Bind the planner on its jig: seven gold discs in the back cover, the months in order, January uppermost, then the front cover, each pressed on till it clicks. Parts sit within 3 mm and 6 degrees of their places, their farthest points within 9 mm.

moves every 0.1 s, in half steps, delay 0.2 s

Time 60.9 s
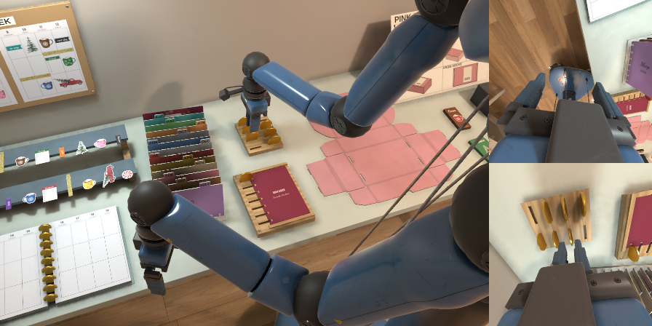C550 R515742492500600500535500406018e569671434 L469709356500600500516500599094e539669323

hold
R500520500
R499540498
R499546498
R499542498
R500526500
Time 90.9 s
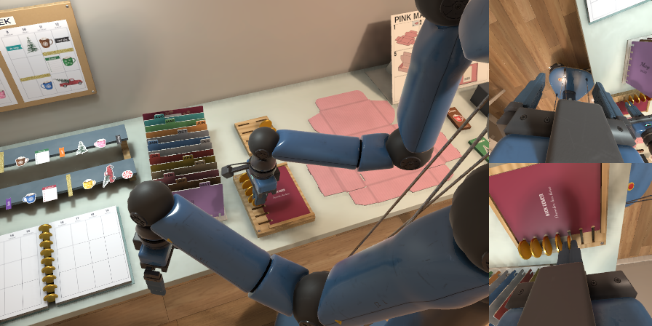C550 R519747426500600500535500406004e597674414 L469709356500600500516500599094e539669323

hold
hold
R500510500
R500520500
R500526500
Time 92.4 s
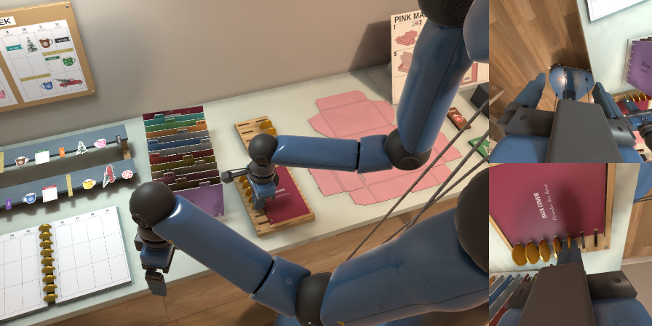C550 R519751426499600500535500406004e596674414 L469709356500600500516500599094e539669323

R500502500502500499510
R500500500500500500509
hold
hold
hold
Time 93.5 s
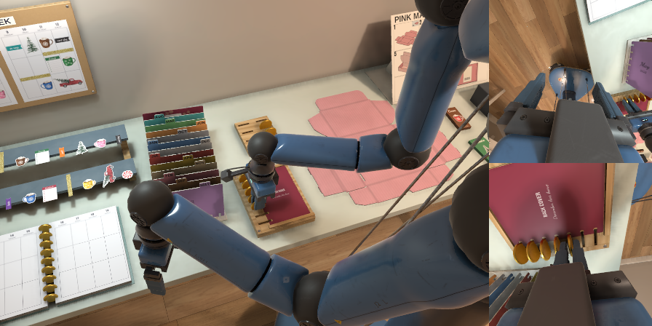C550 R519748426500600500535500406013e597674414 L469709356500600500516500599094e539669323

R503446519
R505454538
R507462559
R509468573
R512476583502500499500
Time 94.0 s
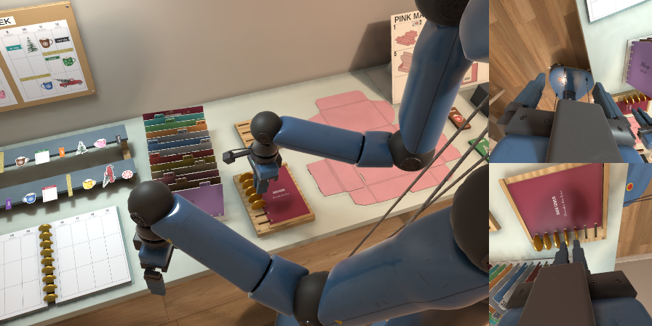C550 R520735434500600499535500406018e597674412 L469709356500600500516500599094e539669323

R513482594
R515486602
R514490605
R515496607
R516500608
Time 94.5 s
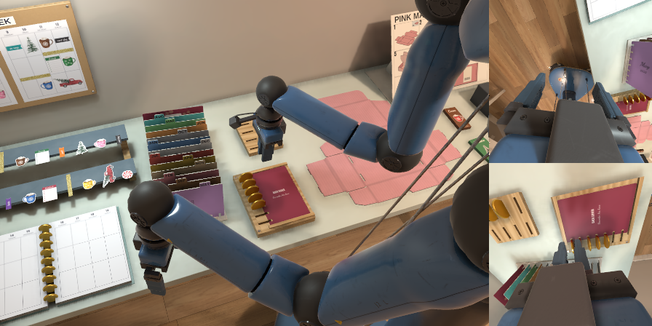C550 R524730459500600500535500406018e589675413 L469709356500600500516500599094e539669323

R516506604
R515510598
R513514590
R510518580502498499500
R509522563
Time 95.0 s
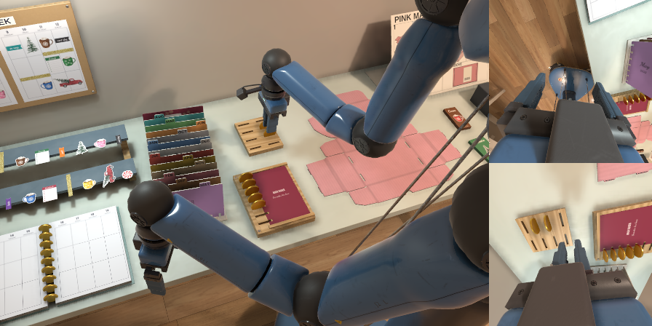C550 R528732487500600500535500406018e578674425 L469709356500600500516500599094e539669323

R506526548
R504532527
R502534508
R499526498
R499512498
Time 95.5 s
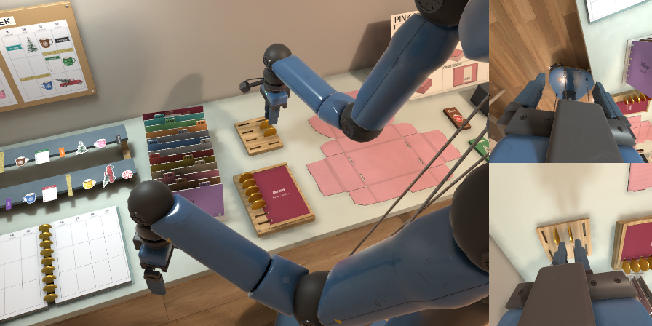C550 R529740498500600500535500406018e574673432 L469709356500600500516500599094e539669323

R500504500
hold
hold
hold
R502520499
R502540499
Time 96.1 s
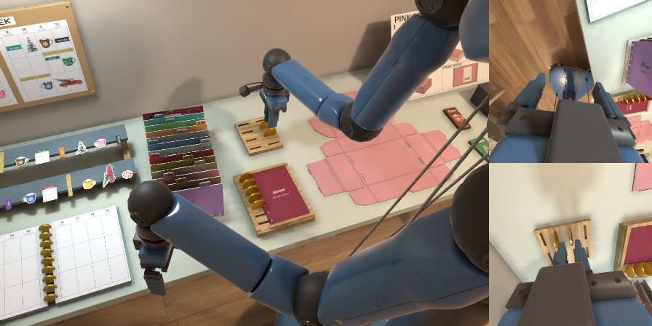C550 R529742498500600500535500406018e574673432 L469709356500600500516500599094e539669323

R500546500
R500544500
R500526500
hold
hold
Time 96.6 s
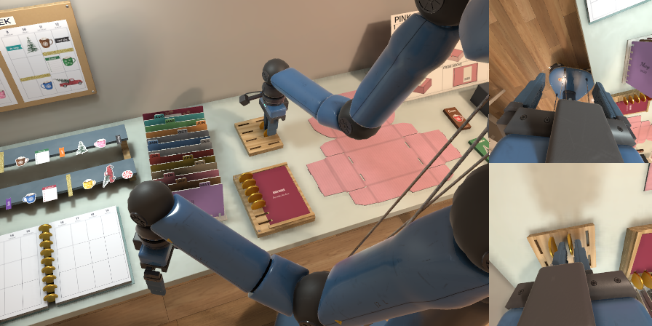C550 R529752497500600500535500406018e573672434 L469709356500600500516500599094e539669323

R500500500500498500482
R500500500
hold
hold
hold
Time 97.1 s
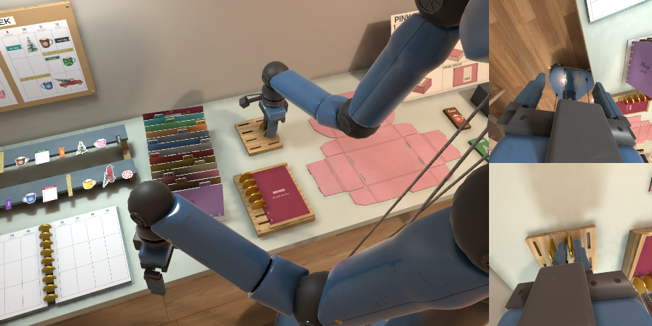C550 R529752498500600500536500407018e573672434 L469709356500600500516500599094e539669323

hold
hold
hold
R500486500
R500472500
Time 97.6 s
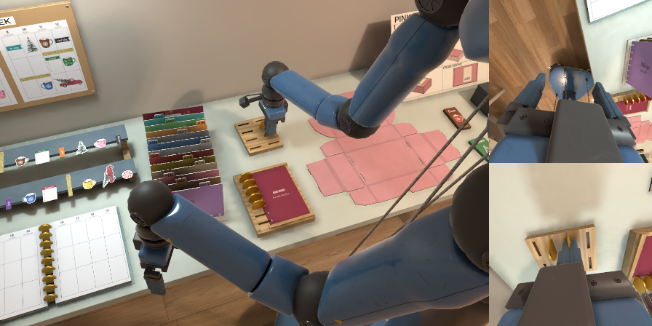C550 R529752498500600500536500407004e573672434 L469709356500600500516500599094e539669323

R502454499
R500438496
R497438477
R498448454
R494456434
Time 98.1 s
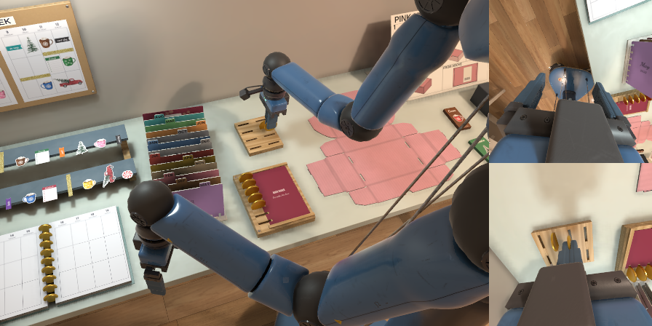C550 R529741497500600501536501407004e575673430 L469709356500600500516500599094e539669323

R491464418498502501500
R491472404
R492480397
R490486394
R489492392
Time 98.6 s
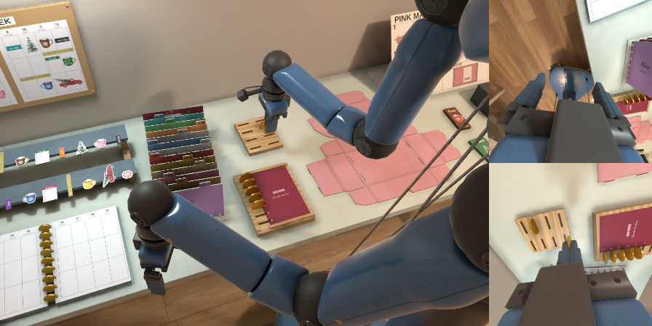C550 R527731476500600501535501406004e584675417 L469709356500600500516500599094e539669323

R489500392
R489506392
R489512392
R490518394
R490524402
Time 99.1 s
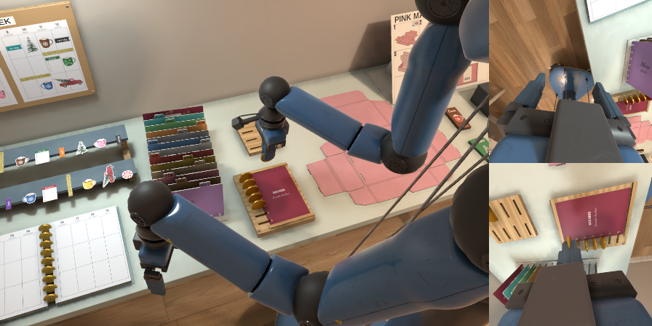C550 R524730446500600501535501406004e597674411 L469709356500600500516500599094e539669323

R490530411
R492538426
R494544443
R496550469
R497552490500502500500
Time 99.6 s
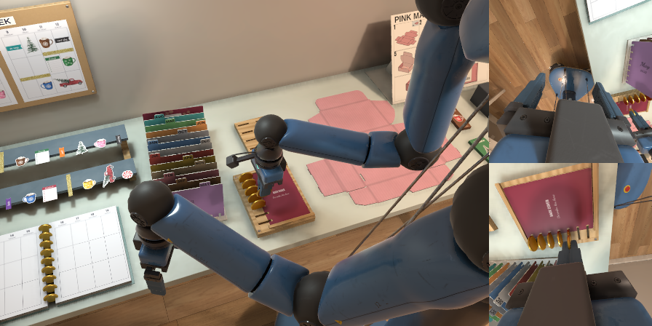C550 R522738423500600500535500406004e601674414 L469709356500600500516500599094e539669323

R499536498
R500516500
hold
hold
R500500500
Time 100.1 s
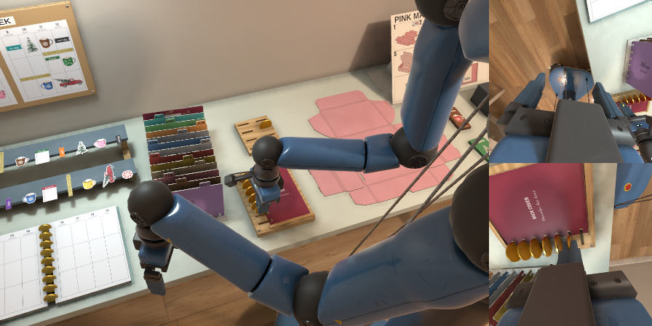C550 R522747420500600500535500406004e600674415 L469709356500600500516500599094e539669323

hold
R500502500
R500510500
R499520498
R501524497
R500526500
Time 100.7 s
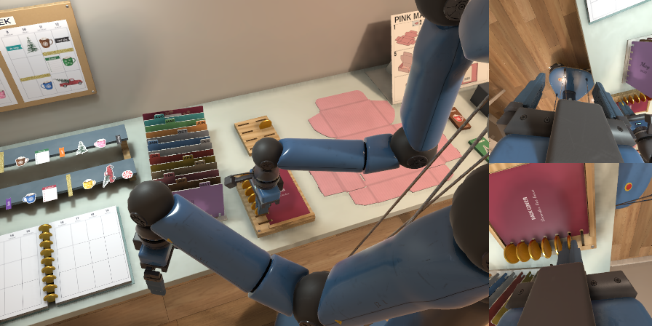C550 R522749420500600500535500406004e599674415 L469709356500600500516500599094e539669323

R501524502
R501532502
R501534502
hold
hold
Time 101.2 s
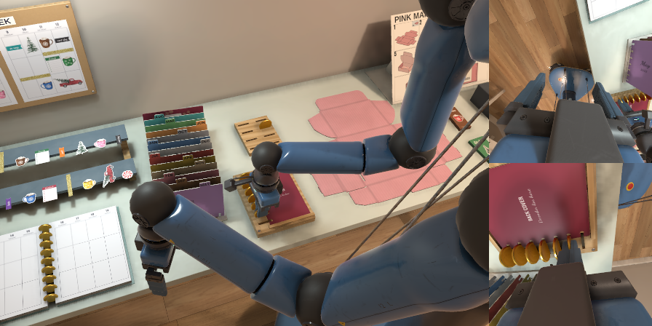C550 R521751420500600501534501406004e598674415 L470708355500600500516500599094e539669323

R503522501
R503512501
R502506499
R502502499500500500510
R500500500498500501509
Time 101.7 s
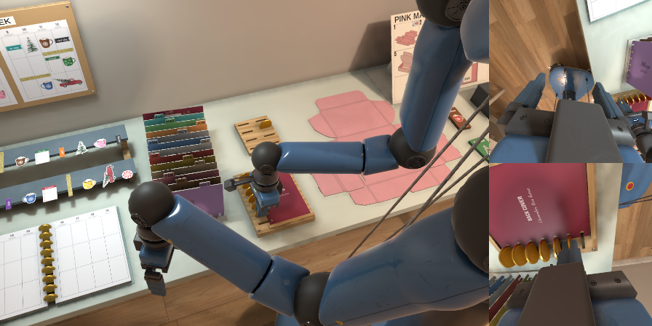C550 R521751420500600501534500406004e599674415 L469709356500600500516500599094e539669323

hold
hold
R500498500
R500488500
R502476499
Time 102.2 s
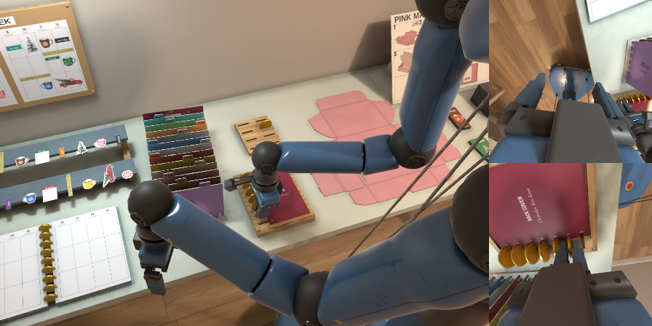C550 R521751420500600500534500406013e599674415 L469709356500600500516500599094e539669323

R502460499
R500446504500500500505
R501446520
R502452541
R503460561
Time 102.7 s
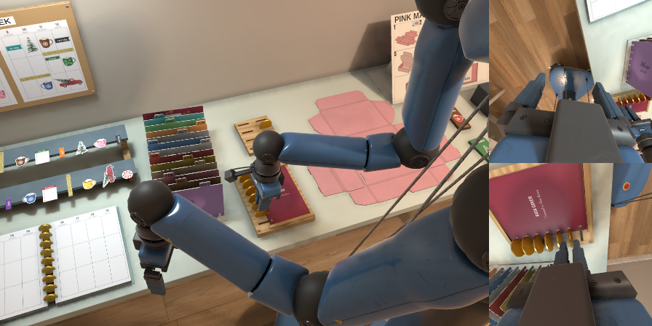C550 R522740422499600500535500406013e601674414 L469709356500600500516500599094e539669323

R502468577
R504474589502500499500
R506478598
R507484604
R506490606502498499500
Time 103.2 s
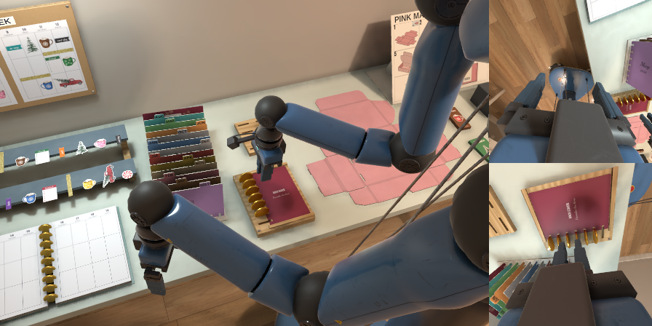C550 R523731443499600500534500406018e596674411 L469709356500600500516500599094e539669323

R507494608
R505498609
R505500609
R505504609
R506508606
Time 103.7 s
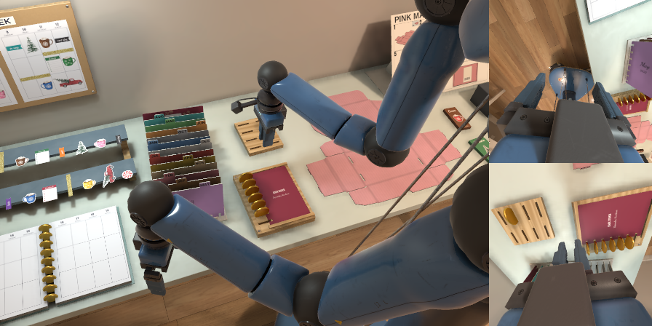C550 R524729472500600500535500406018e583675418 L469709356500600500516500599094e539669323

R506512602
R506516593
R505520582500498500500
R504524567
R502526553
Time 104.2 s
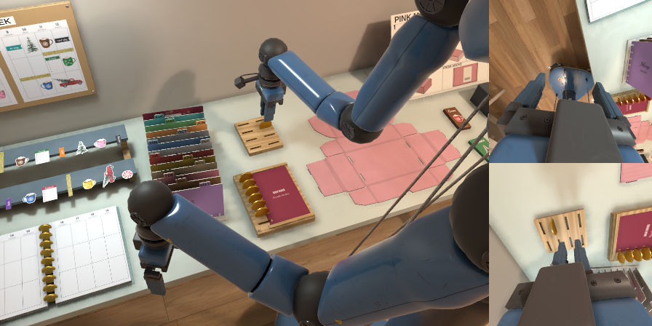C550 R526733499500600499536499407018e573672434 L469709356500600500516500599094e539669323

R501532529
R499534507
R501524497
R500512500
hold
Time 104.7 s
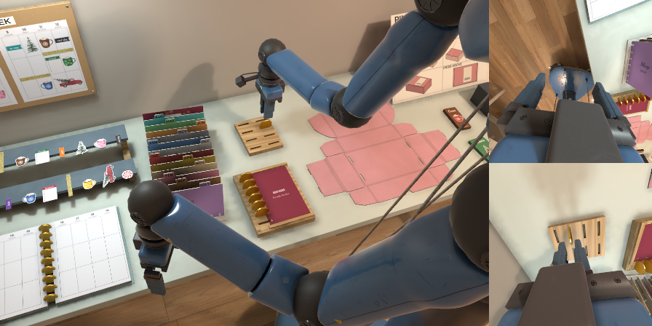C550 R526741506500600500536500407018e570670440 L469709356500600500516500599094e539669323

R500500500
hold
hold
R500520500
R500540500
R500546500
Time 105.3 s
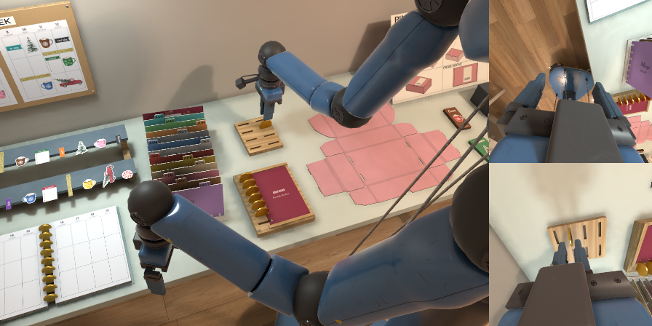C550 R526744506500600500536500407018e569670441 L469709356500600500516500599094e539669323

R498542501500498500500
R500526500
R500508500
hold
R500498500502500499482
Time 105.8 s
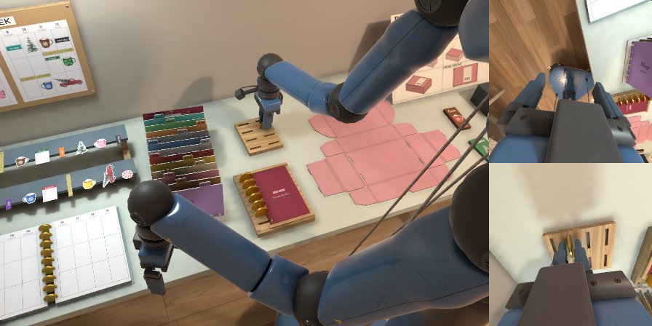C550 R526753506500600500537500407018e568669443 L469709356500600500516500599094e539669323

hold
hold
hold
hold
hold
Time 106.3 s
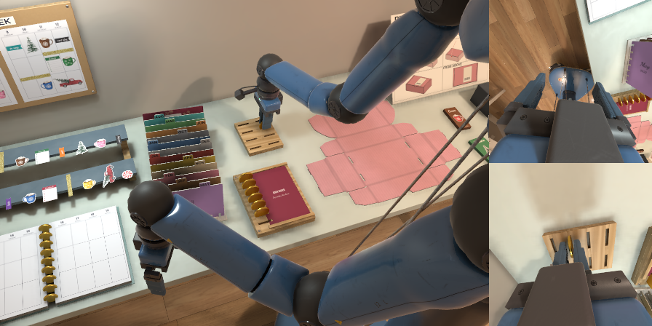C550 R526752506500600500537500407005e568669443 L469709356500600500516500599094e539669323

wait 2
R500486500
R500472500
R502454499
R502440495
R500438482
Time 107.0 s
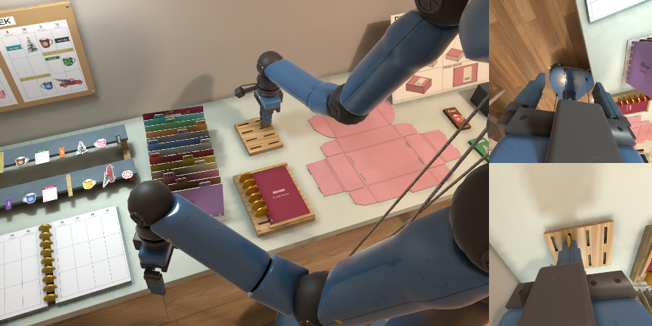C550 R526748506500600500537500407004e569670441 L469709356500600500516500599094e539669323

R498444465
R499454445
R499462429
R498470419498502501500
R498476410
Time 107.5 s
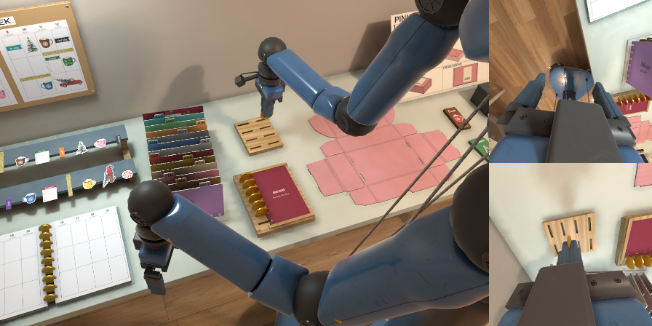C550 R526733497500600501537501407004e574673431 L469709356500600500516500599094e539669323

R499482402
R499486398
R499492394
R498496392500502500500
R498500392
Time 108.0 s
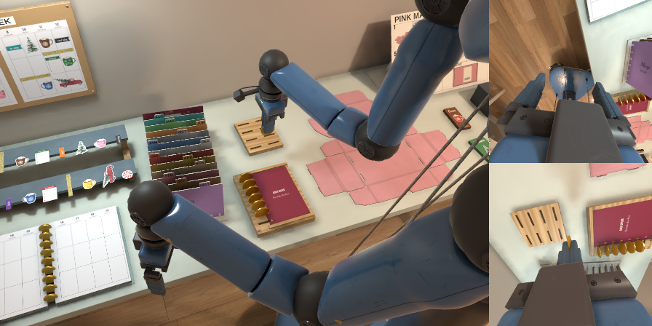C550 R525727471500600501536501407004e586675416 L469709356500600500516500599094e539669323

R498504392
R497510394
R496514397
R498518401
R498522405
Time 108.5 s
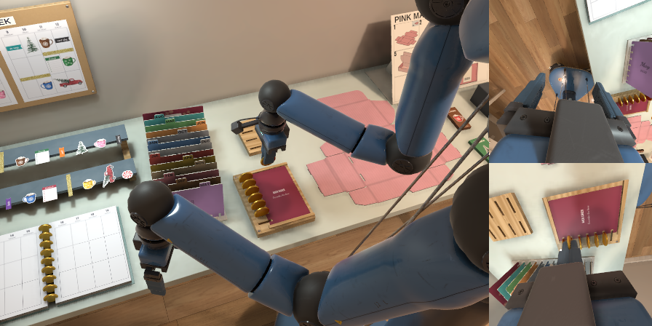C550 R525728442500600501535501406004e599674411 L469709356500600500516500599094e539669323

R497528417
R497534426
R497538439
R498544454
R499550476498502501500
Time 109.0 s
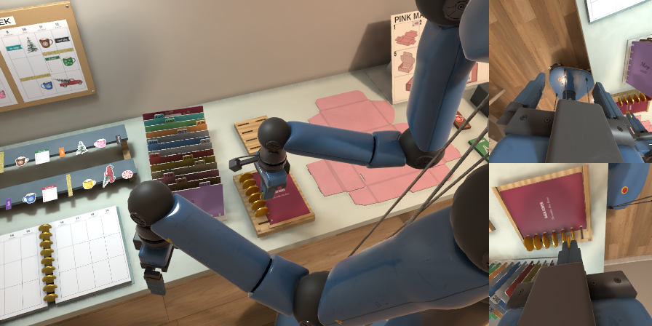C550 R524736418500600501535501406004e604673415 L469709356500600500516500599094e539669323

R499550494
R500536500
R500516500
R500504500
hold
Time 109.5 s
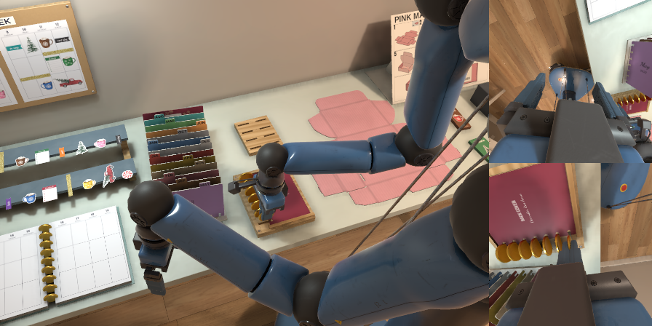C550 R524747414500600500534500406004e603673416 L469709356500600500516500599094e539669323

R500500500
hold
R500502500
R500510500
R499518498
R499524498
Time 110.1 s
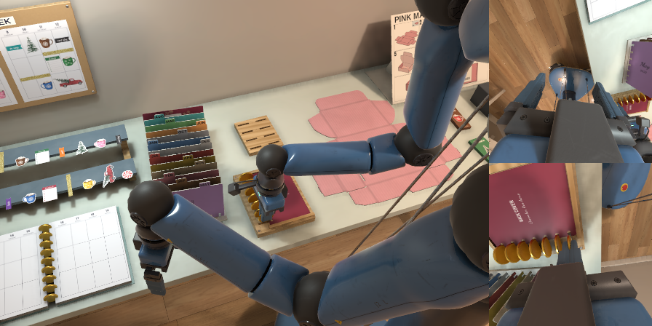C550 R524748414500600500535500406004e602673416 L469709356500600500516500599094e539669323

R500526500
R500524500
R500532500
hold
hold
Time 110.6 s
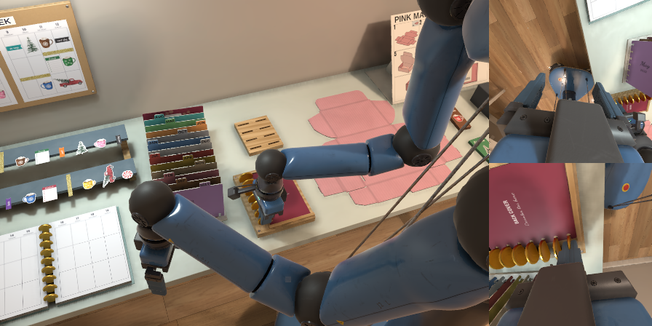C550 R524751414500600501534501406004e601673416 L470708356500600500516500599094e539669323

hold
R503532501
R503532501
hold
R503522501
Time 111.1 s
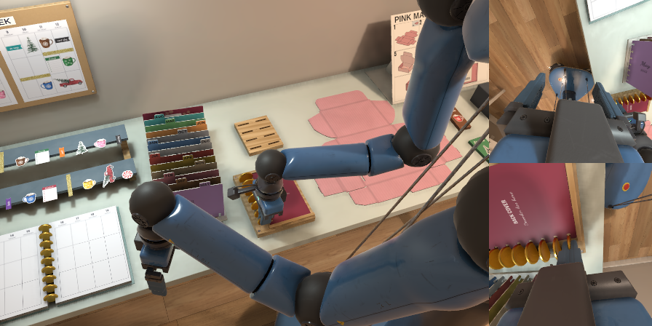C550 R523751414499600501534501406004e601674416 L469709356500600500516500599094e539669323

R503506501
R502496499
R500492500
R500492500
R502494499
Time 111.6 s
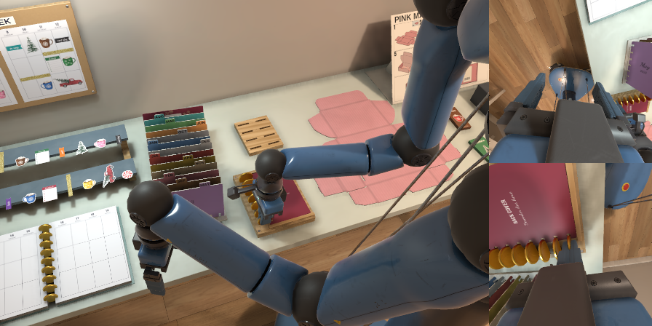C550 R523751414500600500534500406004e601674416 L468709356500600500516500599094e539669323

hold
hold
hold
hold
hold
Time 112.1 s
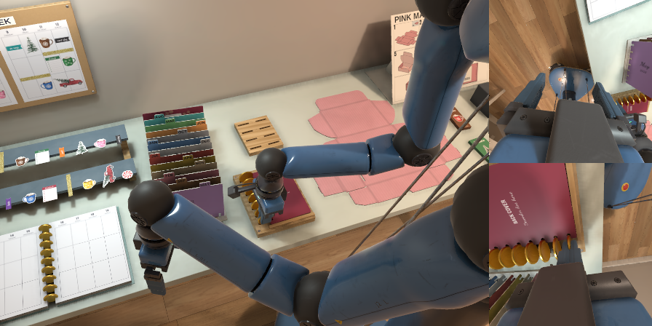C550 R524750414500600500535500406004e602674416 L469709356500600500516500599094e539669323

hold
R503500501
hold
R503504501
R500508500
R496506497
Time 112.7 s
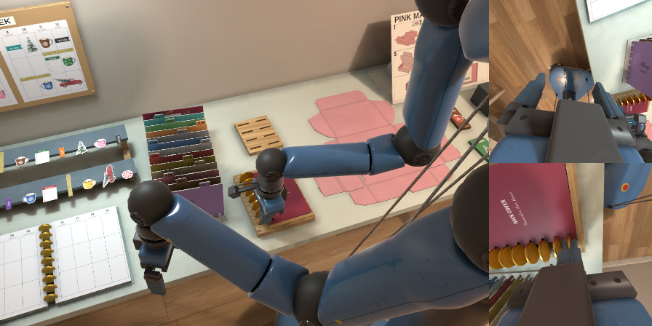C550 R524750414500600500535500406004e602674416 L469709356500600500516500599094e539669323

R494502496500500500510
R496500497500500500509
hold
hold
R498498501 L500500500500502500460
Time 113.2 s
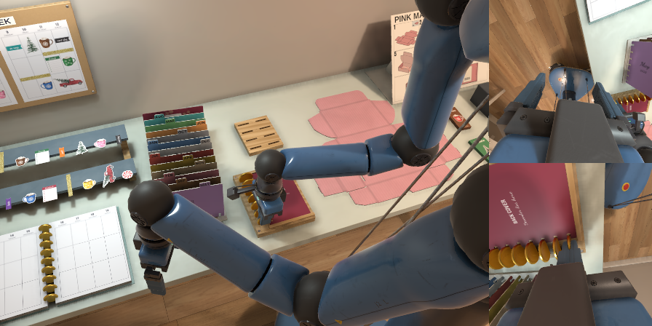C550 R523751414500600500534500406008e601674416 L469709356500600500516500599094e539669323

R500488500 L496494504504508503460
R500476500 L490488507507518505460
R500460500 L487484511508526507460
R501446502500498500500 L485480514511530508460
R496440506504488500500 L481476516513532509460
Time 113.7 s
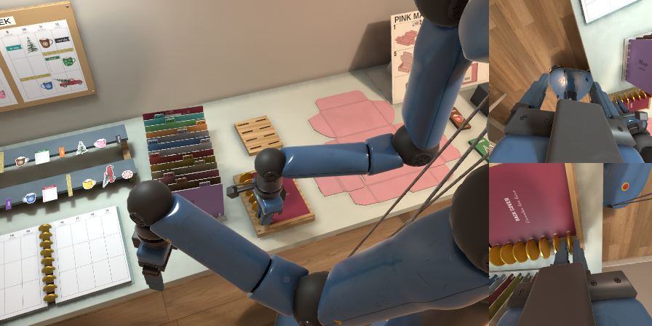C550 R523748414500600500534500406013e602674416 L467707357498600503525497597068e539669323

R490442512511478504500 L478474518513534509460
R484444517513472505500 L476470519512534510467
R479446521514468506500 L475468521512534510500
R473446527516466505500 L476466523512536510500
R472448529516466505500 L474464524513536509500
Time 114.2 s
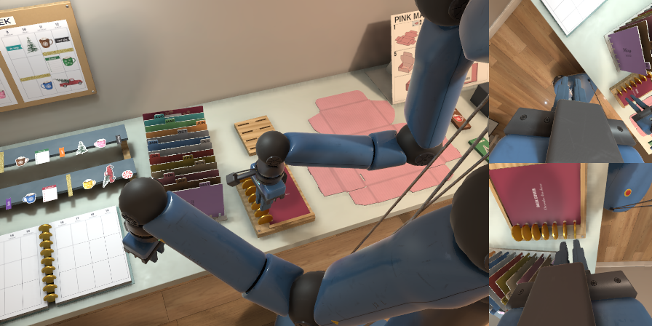C550 R520732417496600508550509414013e602673416 L462700362492598516554490583000e535667323

R469448531517466507500 L473464522513534509500
R465448533517466507500 L473464522513534509500
R463450534516466505500 L474464524512534510500
R462452536516466505500 L474462524512534510500
R459450538517466507500 L474462524513534509500
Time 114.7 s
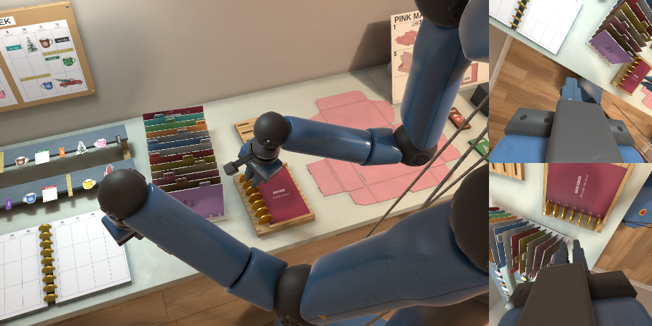C550 R512717425485597520574524437013e599674416 L454690368492595531580488559000e528664324

R457450539517466507500 L475464521513534509500
R457452539516466505500 L477466520513534509500
R456454542516468505500 L478466522512534510500
R456454542517468507500 L478468520512534510500
R455452540517466507500 L482470518513534509500
